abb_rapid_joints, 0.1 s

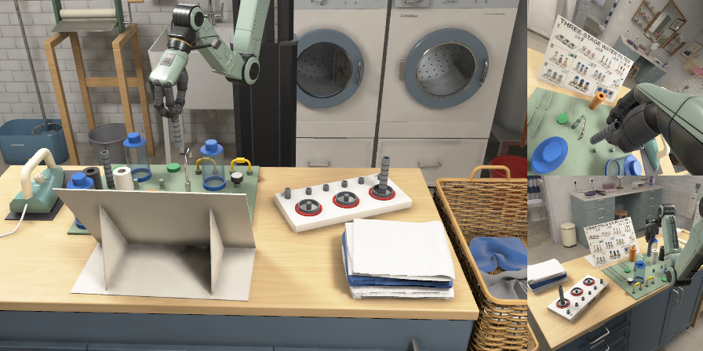R joints 34 18 120 1 -100 -2, 543 -284 1128, 1 -1 -100, 85 -52 1, 12, tips 19 40 148, 31 68 150, 8 72 150, -13 51 67. Torso joints 790. Camera 1926 -94 1725, -86 3 -51, 5 100 -2
MoveAbsJ [34.0,17.7,120.3,1.4,-100.2,-1.9], vmax, fine, tool0;
g_MoveTo 11.6;
Set_thumb [19.1,39.6,148.3];
Set_index [31.2,68.2,150.0];
Set_middle [8.1,72.3,149.6];
Set_ring [-13.5,51.4,67.4];
Set_torso [789.6];

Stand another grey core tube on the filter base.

MoveAbsJ [29.0,18.1,123.4,1.6,-104.1,-1.5], vmax, fine, tool0;
g_MoveTo 0.5;
Set_thumb [21.0,53.2,144.2];
Set_index [29.5,60.4,147.3];
Set_middle [7.5,65.5,147.0];
Set_ring [-13.4,50.6,68.0];
